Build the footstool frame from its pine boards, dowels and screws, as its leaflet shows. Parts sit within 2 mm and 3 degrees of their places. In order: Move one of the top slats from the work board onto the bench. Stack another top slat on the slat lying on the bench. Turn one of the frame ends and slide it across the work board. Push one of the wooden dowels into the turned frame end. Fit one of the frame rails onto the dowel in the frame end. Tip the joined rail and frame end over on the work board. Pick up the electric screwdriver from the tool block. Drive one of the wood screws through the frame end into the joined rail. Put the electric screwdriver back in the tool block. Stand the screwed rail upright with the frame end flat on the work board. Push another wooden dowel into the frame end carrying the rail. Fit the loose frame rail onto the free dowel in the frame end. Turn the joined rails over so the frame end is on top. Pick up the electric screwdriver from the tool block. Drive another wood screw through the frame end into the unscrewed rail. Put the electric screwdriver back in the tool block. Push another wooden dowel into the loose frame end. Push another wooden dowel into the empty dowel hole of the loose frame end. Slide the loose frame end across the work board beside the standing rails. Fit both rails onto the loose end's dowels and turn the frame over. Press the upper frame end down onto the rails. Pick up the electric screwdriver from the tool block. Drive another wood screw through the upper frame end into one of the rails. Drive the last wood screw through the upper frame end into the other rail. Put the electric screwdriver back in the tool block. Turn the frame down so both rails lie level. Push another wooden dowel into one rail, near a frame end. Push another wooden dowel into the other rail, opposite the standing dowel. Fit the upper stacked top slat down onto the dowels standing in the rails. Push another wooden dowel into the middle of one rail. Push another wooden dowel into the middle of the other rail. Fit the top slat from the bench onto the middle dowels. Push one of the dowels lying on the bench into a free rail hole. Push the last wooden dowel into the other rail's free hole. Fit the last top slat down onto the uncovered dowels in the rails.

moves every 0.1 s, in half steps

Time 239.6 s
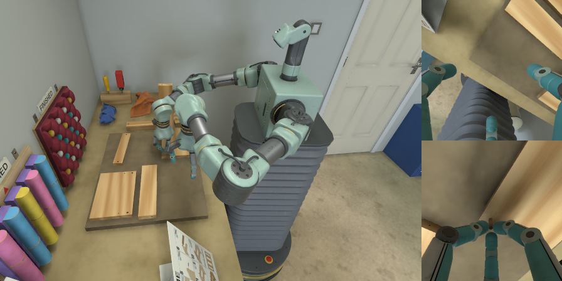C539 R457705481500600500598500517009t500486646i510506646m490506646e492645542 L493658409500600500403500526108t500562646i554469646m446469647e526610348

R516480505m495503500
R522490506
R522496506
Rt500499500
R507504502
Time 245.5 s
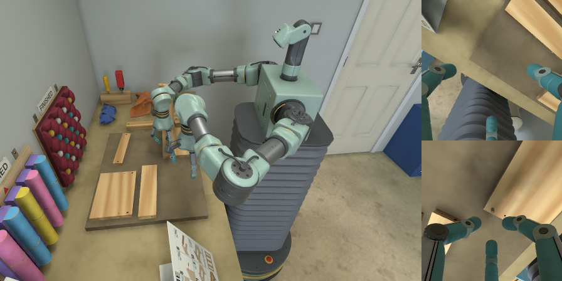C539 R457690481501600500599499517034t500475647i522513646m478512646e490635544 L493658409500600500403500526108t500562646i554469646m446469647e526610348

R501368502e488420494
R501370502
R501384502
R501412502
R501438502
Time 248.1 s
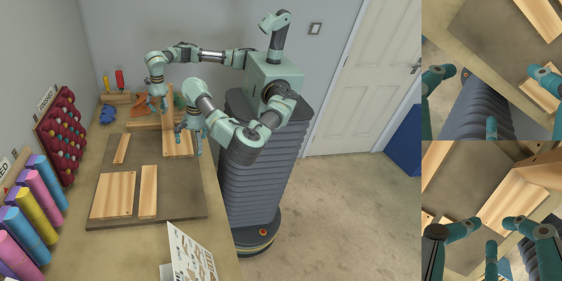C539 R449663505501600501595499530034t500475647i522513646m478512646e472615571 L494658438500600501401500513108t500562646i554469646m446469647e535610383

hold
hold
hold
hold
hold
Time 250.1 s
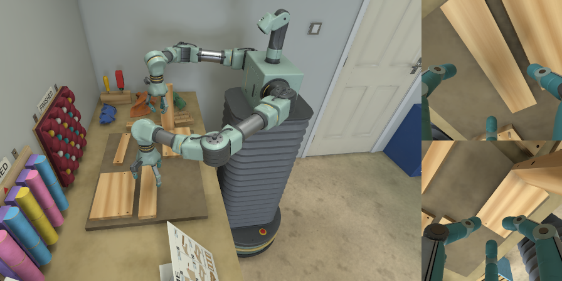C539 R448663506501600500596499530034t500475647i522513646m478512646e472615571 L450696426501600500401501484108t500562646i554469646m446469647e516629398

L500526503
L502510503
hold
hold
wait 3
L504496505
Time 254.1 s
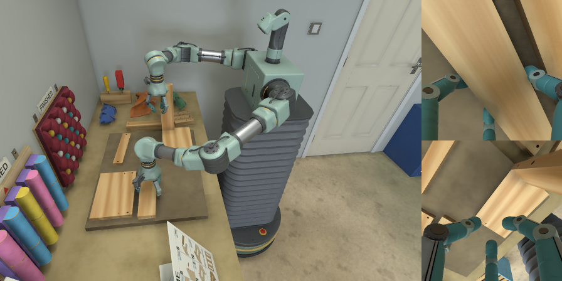C539 R449663506501600500596499530034t500475647i522513646m478512646e472615571 L450716426500600500401500483075t500557647i532476646m467476646e515641402

Lt500470495i493519495m507519495
L504498502500500503500t500458489i476527487m523527487
L505498504t500454487i473530484m527529485
L507498502499500506500t500457489i475529485m524529486
Lt500458489i484529488m516529489
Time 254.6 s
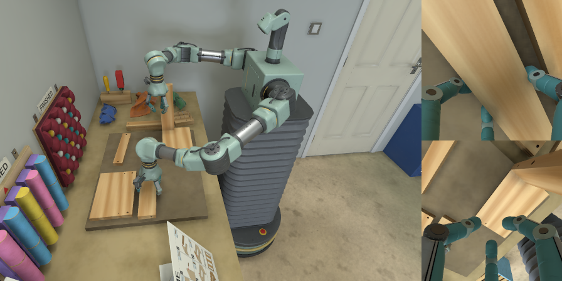C539 R449663506501600500596499530034t500475647i522513646m478512646e472615571 L450716426498600499401498483064t500557646i522478643m477478644e516642401

L505498504498500504500i490529490m510529490
L505496504500500503500i478522486m523522486
L505498504500500503500
hold
Li486524490m513523490
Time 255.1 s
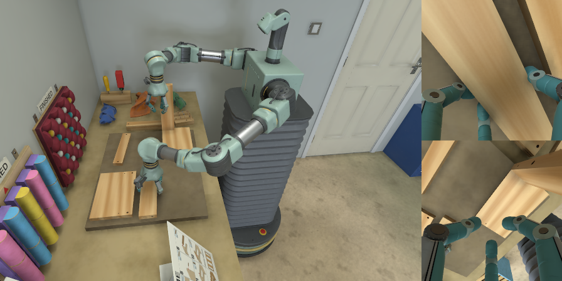C539 R449663506501600500596499530034t500475647i522513646m478512646e472615571 L451717426496600499401496483057t500556646i514477641m486477641e517642400

Lt500458490i489525491m510524491
hold
Li490526491m509526491
Rt500504500i497498500m503499500 L501492502
R504496502500498500500t500505500m504498500 L501478502
R504492499t500505500i496498500 L502460503i492527491m508526491
R506488498500496500500t500505500i496498500m504498500 L504438505501496502500
R505486496500496500500t500505500i496498500m504498500 L506424511503488500500
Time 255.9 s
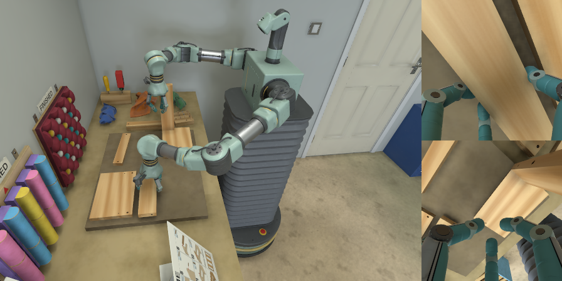C539 R449662506501600500595499531025t500480647i518511646m482511646e472614571 L451712426496600499402496483057t500556646i514477642m485478641e518639399

R506484495500494500500t500505500i496498500m504498500 L505406526503470500500i493527491m507527492
R506482495498494501500t500505500i496498500m504498500 L508392549502452499500
R507480492498494501500t500505500i496498500m504498500 L508388569502436496500
R507478492498494501500t500505500i496498500m504498500 L513396581505428496500
R509474488500494500500t500505500i496497500m504497500 L512410584508424497500i494528492m506527492
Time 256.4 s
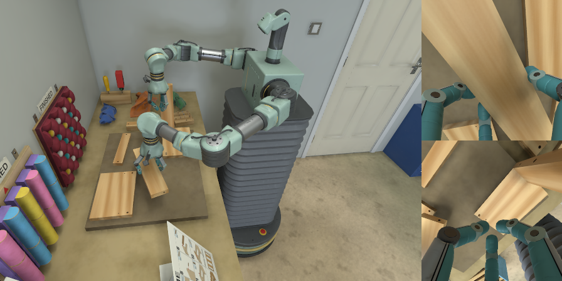C539 R450659504501600500594499535012t500488647i513508646m487508647e472612569 L452690436497600500414498449057t500556646i514477642m485478642e515630400

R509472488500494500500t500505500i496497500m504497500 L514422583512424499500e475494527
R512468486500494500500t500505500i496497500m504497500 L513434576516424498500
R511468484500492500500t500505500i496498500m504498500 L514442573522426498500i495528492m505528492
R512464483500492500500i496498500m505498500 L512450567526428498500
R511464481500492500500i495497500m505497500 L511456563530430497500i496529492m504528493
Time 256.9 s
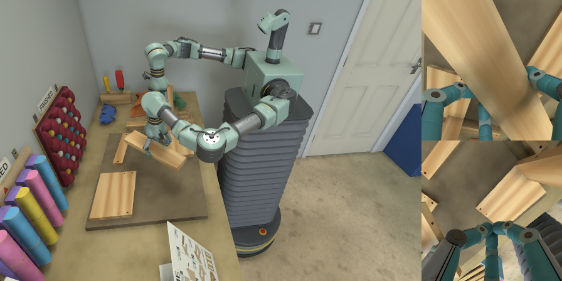C539 R451652500501600500592499540001t500494648i508505647m492505647e472607566 L454676453495599512455508411057t500557646i515478642m485478642e512630403

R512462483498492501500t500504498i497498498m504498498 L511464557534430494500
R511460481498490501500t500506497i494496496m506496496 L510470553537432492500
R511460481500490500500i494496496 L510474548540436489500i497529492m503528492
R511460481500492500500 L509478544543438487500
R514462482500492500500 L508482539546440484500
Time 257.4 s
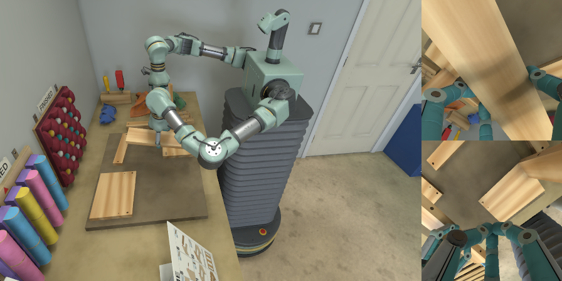C539 R453644495501600500589499546000t500494647i507505647m493505647e474600561 L456670465490593535505536407057t500558646i515479642m485479642e514641404

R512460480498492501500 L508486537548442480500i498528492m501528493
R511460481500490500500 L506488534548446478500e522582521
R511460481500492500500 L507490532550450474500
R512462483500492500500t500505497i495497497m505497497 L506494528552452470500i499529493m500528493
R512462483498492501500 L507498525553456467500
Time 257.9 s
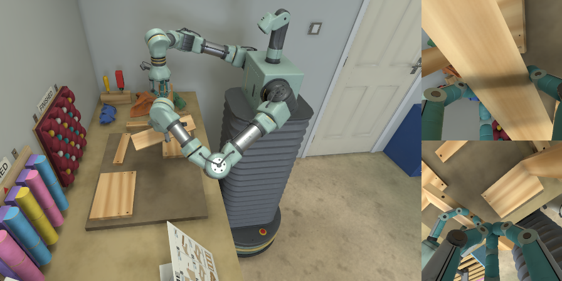C539 R455636491501600500586499552000t500494647i507505647m493505647e476594556 L457667473485576563548561437057t500558646i515480642m485479642e519659408

R512462483498490501500 L506498524554460466500
R512462483500492500500t500504498 L504500522555464463500i486520489m515520489
R511464484500492500500 L504502522557468459500
R511468484500492500500 L505504519556472454500
R509470488498492501500 L503504518554476453500
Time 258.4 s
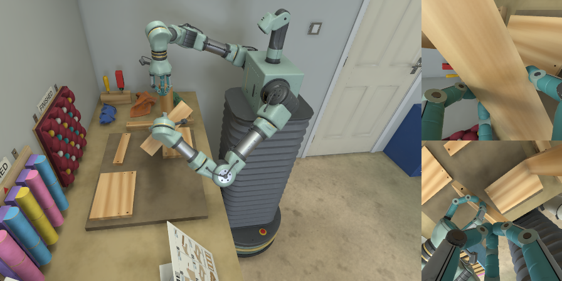C539 R457628486500600500582500557000t500494647i507505647m493505647e478588551 L457668478483549585578559481056t500557646i513478641m487478642e526676416

R510472490500494500500 L504506515554480453500
R508474491500494500500 L503506513555484450500
R508476491500494500500 L503508513554488448500
R508480491m505497497 L501506512551494448500
R508480494498494501500i496497497 L502506509548496450500
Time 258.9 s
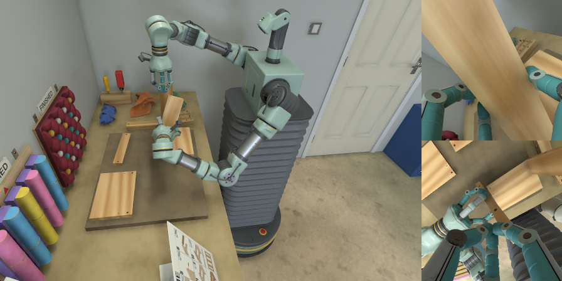C539 R458624484500600500579500561000t500494647i507505647m493505647e481583548 L457669480485520597595530509056t500557646i513478641m487478642e531687428

R505484496m504498497 L502506506538498458500i489523490m511522490e503522543
R506486498500494500500 L504506505529500465500
R504490499i495498498 L504514505
R504492499500496500500t500503498 L502522503507500489500
L501520502
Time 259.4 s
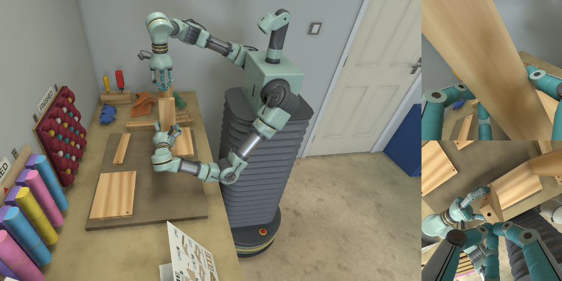C539 R459621482500600500577500564000t500494647i507505647m493505646e482582546 L458671481487500599599500513056t500557646i512478641m487478641e533691434

R504496502t500503498
L502500503498500501500
hold
hold
L503506500498500501500i490524490m511523490
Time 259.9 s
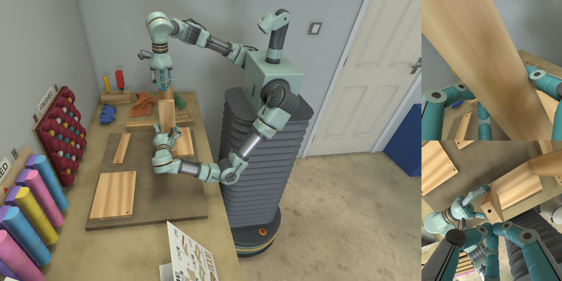C539 R459621482500600500577500564000t500494647i507505647m493505646e482581546 L458673481486500599599500514056t500557646i512478641m487478641e533691434

L503514500498498501500
L503520500
L502516503
L502512503
L502512503
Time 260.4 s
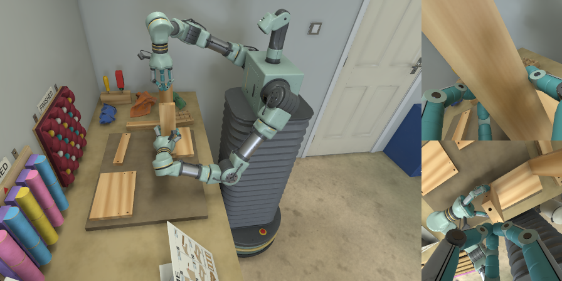C539 R459621482500600500577500564000t500494647i507505647m493505646e482581546 L458677481486500599599501514055t500557646i513478641m487478641e534692434

Ri496497498
L501506502i490525490m509524491
L501504502497500500500i488522490m510521491
hold
hold
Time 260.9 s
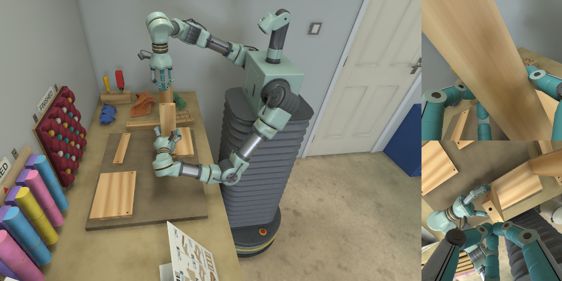C539 R459621482500600500577500564000t500494647i507505647m493505646e482581546 L458678481486501599599501514055t500557646i513478641m489478641e534692434

R501514502 L501502502
R503532500
R503554500501500502500i496498497e481548505
R502564499
R501562502
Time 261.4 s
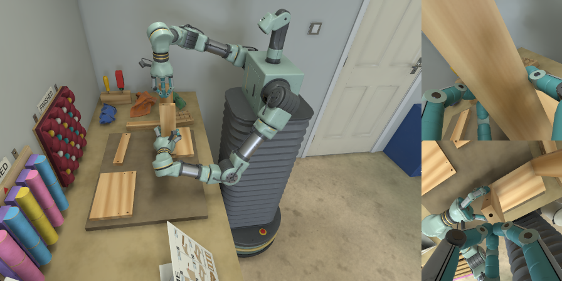C539 R459630481500600500577500564000t500494647i507505646m493505646e479588547 L458678481486501599599500514055t500557646i513478641m489478641e534692434

R501548502i496498498
R502526503
hold
hold
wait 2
R500498503t500503498
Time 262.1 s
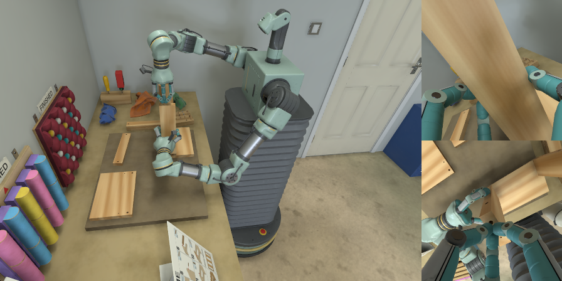C539 R459635481500600500577500564000t500494647i507505646m493505646e478592547 L458678481486501599599500514055t500557646i512478641m489478641e534692434

R500506503
R501514502
R501522502
R501522502 Lm509523491
R501524502 L501506502
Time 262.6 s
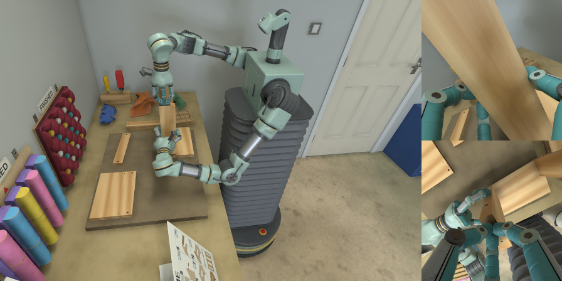C539 R459638481499600500577500564000t500494646i507505646m493505646e477594548 L458678481486501599599500514055t500557646i512478641m489478641e534692434

R502526503t500512493i485491490m516491490 L501506502
R502532503499500498500t500521486i474485479m526484479 L501508502
R502536503t500526482i470482473m531482473 L501508502
R502542503t500525484i472483476m528483476 L501510502
R502544503t500523485 L501508502i489522490m510522490
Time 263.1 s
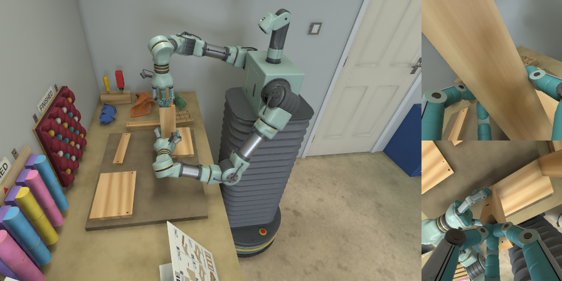C539 R459641481499600499577502564000t500496645i505505645m495505645e476597549 L458680481486501599599501514055t500557646i512478641m488478641e535692434

R502542503t500524485i471482476m529482476
Rt500525484i470481475m530481475
R502538503i470481474m530481474
Rt500525483
hold
R502536503i471481474
R502524503t500516489i478486483m522486483
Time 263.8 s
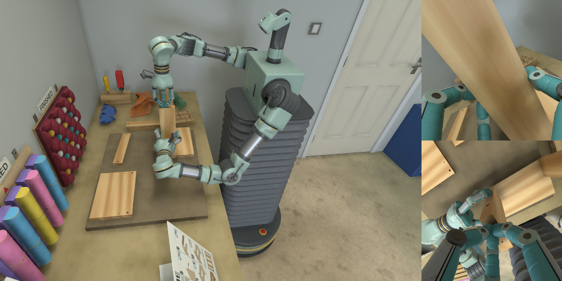C539 R458641481499600498577502564000t500496645i505505645m495505645e476597549 L458681481486501599599501514055t500556646i512477641m488477641e535692433

R502510503t500500497i495496495m505496495
R502490503t500488501i508503501m492503501
R502472503t500488502i509504502m491505502 L501498502
R504456502i508504502m492504502
R507452502t500496501
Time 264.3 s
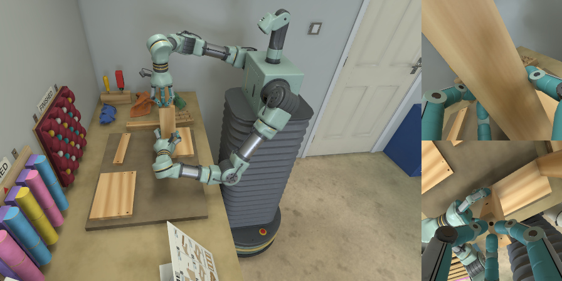C539 R458638481500600500577500564014t500484647i513507646m487507646e477594548 L458681481486501599599500514055t500556646i512477641m489478641e535692434

R505466504
hold
hold
hold
R498500504497510500500t500496500i503502500m497502500
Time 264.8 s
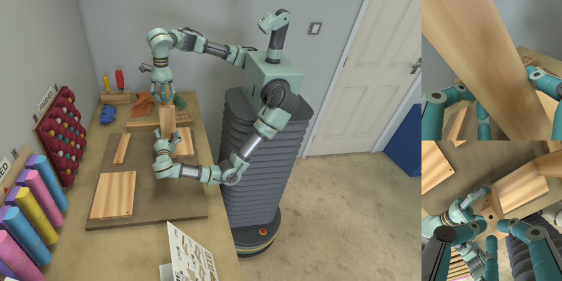C539 R459634482500600500577500564017t500483647i515508647m485508647e478591548 L458681481486501599599500514055t500556646i512477641m488477641e535692434

R492502509492520499500t500488500i511506500m490506500e490524513
R473508521486536495500t500480500i517510500m483510500e483540531
R456514534479548493500t500475500i522513500m478513500
R437520549477558490500t500473500i524514500m475514500
R427526559475564487500t500473500i525514500m475514500
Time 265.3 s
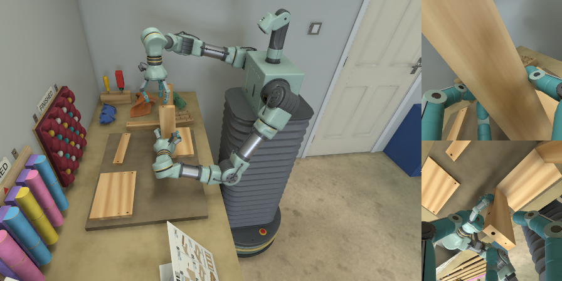C539 R450637487503599487593503536077t500452647i540523647m460523647e475599555 L458681481486501599599500514055t500556646i512477641m488478641e535692434

R422530569475568484500
R421532571474570480500m490506499
R425532573474568477500
R428534574475566474500
R436534575477566470500
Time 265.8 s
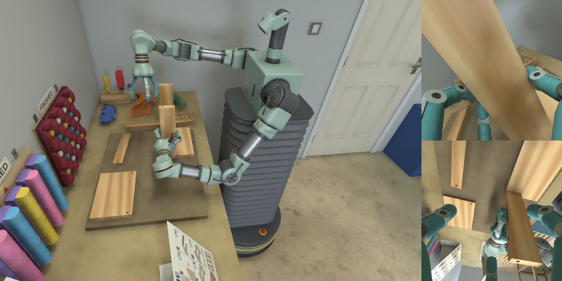C539 R433644502507594465598488486107t500438647i554531647m447531646e472613571 L458681481486501599599500514055t500556646i512477641m488478641e535692433

R441536574477564467500
R446536574477564464500
R451536574479562463500
R460536572479560460500e506548531
R465536573478558459500e508548529
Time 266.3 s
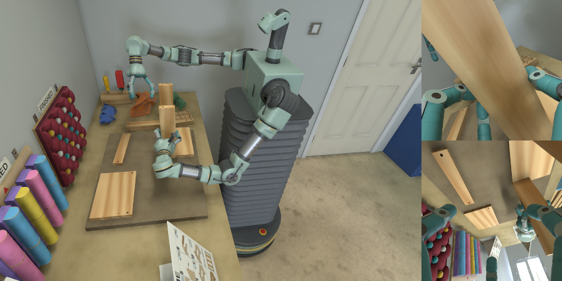C539 R421652517511583446574457448107t500438647i554531647m446531646e473624582 L458681481486501599599500514055t500556646i512477641m488477641e535692433

R474536571478556456500e508548527
R478536570479554453500
R486534567481552449500
R490536566481550446500
R497534565480548445500
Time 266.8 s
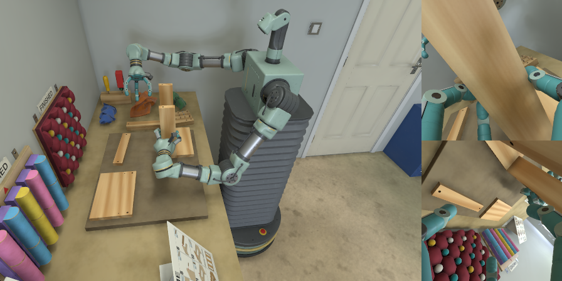C539 R416660532514569429526428436108t500438647i554531647m446531646e475634589 L458681481486501599599500514055t500556646i512477641m488478641e535692433

R503534563481546443500
R511534560480542442500
R517534558482540441500
R524534554481538436500
R530532552483536435500
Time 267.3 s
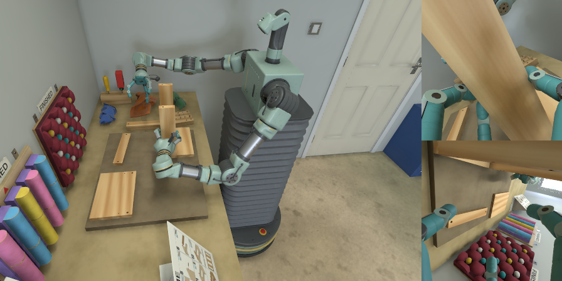C539 R418667544516552416476420446108t500438647i554531647m446531646e479642596 L458681481486501599599500514055t500556646i512477641m488478641e535692433

R536532550481532433500
R544532547481528433500
R550530542483526432500
R557528534482524431500 Li490523491m510522491
R562528528483520429500
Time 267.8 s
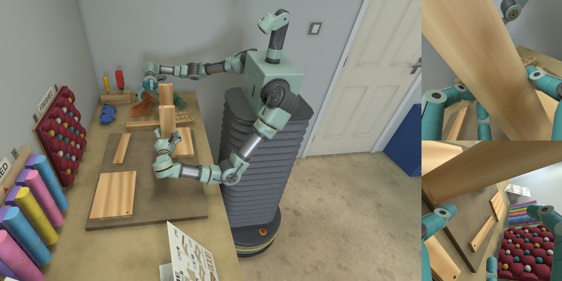C539 R428674555518528406424443469108t500438647i554531647m446531646e487654605 L458681481486501599599500514055t500556646i512477641m488478641e535692433

R567528521480518429500
R570524509482514428500e559578515
R573522496480512429500
R567516478483506435500
R556514464486504445500
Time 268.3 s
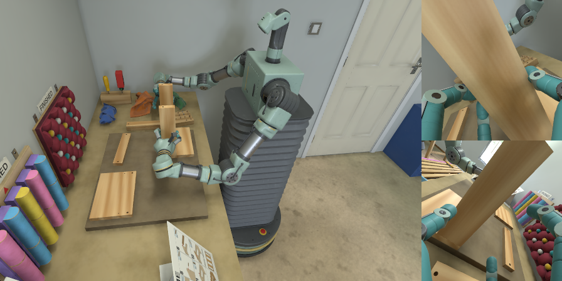C539 R442680555517506402403487482108t500438647i554531647m446531646e502672609 L458681481486501599599500514055t500556646i512477641m489477641e535692433

R538506455491500462500
R524502456494500476500
R513496467
hold
hold
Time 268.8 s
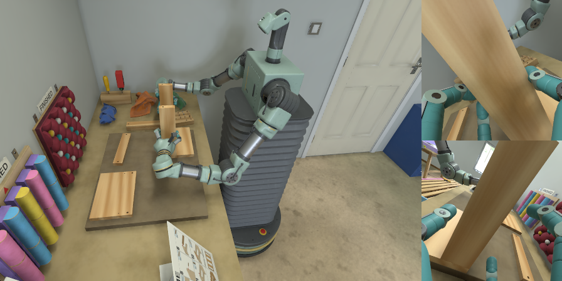C539 R446680548518500402402500482108t500438647i554531647m446531646e507679606 L458681481486501599599500514055t500556646i512477641m489478641e535692433

hold
hold
hold
R503498498
R502498496
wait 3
R507496482
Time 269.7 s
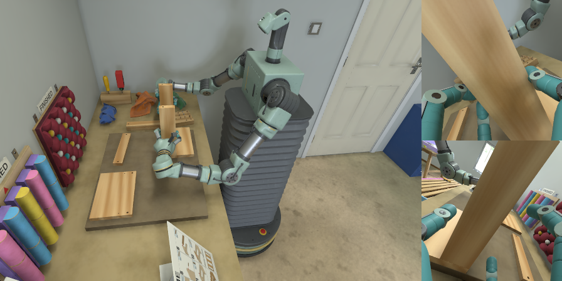C539 R446680548518500402402500482108t500438647i554531647m446531646e507679606 L458681481486501599599500514055t500556646i512477641m489478641e535692433

R510494467
R513496452
R513496452
R511498456
R508496468
